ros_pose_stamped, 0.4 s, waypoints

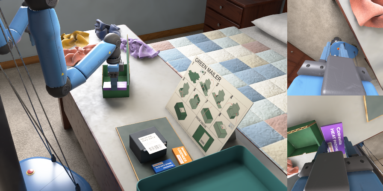R 397 -239 136, -1 -1 -100, -80 -60 1, 55. L 446 379 148, 0 0 -100, 26 -97 0, 30. Base. Camera -639 -1158 1022, 67 48 -57, 59 -81 1
right_pose: {position: {x: 0.3972, y: -0.2394, z: 0.1359}, orientation: {x: 0.895, y: -0.446, z: -0.001, w: 0.004}}
right_gripper: {position: 0.0547}
left_pose: {position: {x: 0.4465, y: 0.3795, z: 0.1479}, orientation: {x: 0.992, y: 0.129, z: -0.001, w: 0.002}}
left_gripper: {position: 0.0302}
base: {forward: 0.0000, left: 0.0000, turn_left: 0.000}

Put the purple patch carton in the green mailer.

right_pose: {position: {x: 0.5090, y: -0.1418, z: 0.1250}, orientation: {x: 0.906, y: -0.422, z: -0.001, w: -0.001}}
right_gripper: {position: 0.0522}
left_pose: {position: {x: 0.4468, y: 0.3794, z: 0.1476}, orientation: {x: 0.992, y: 0.129, z: -0.001, w: 0.002}}
